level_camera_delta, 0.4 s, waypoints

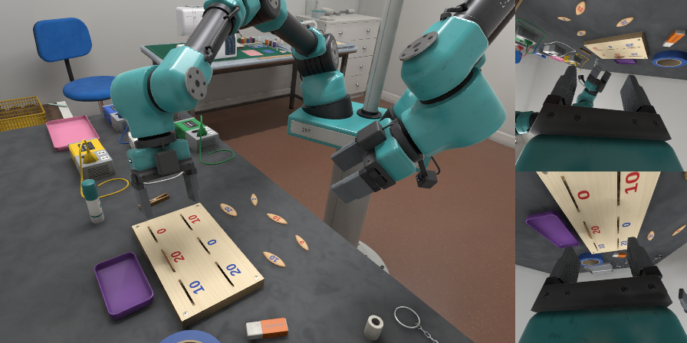R -142 365 480, 21 93 -31, 83 0 56, 76. L 153 289 464, -68 71 19, -16 12 -98, 72. Camera 474, 2 53 85, 100 -4 0

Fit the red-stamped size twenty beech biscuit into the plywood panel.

R500492513500500500500 L500500500500500500500
